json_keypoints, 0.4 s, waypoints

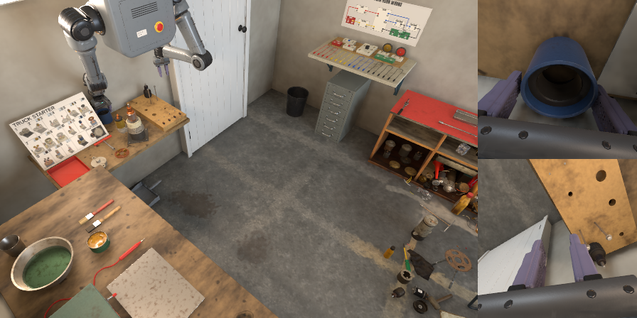R 250 -264 276, 0 0 -100, 34 94 0, 35. L 476 119 63, 17 0 -99, 0 100 0, 94. Base. Camera -1250 753 1266, 45 -54 -72, -76 -65 1
{"right": {"points": [249.8, -264.3, 396.4, 241.0, -290.0, 276.4, 259.5, -238.8, 276.4]}, "left": {"points": [455.2, 119.0, 180.9, 475.7, 175.8, 62.6, 476.0, 61.8, 62.8]}, "base": [0.0, 0.0, 0.000]}

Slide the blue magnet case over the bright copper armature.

{"left": {"points": [455.1, 119.0, 180.9, 475.5, 167.9, 62.6, 475.8, 70.0, 62.7]}, "base": [0.0, 0.1, 0.000]}
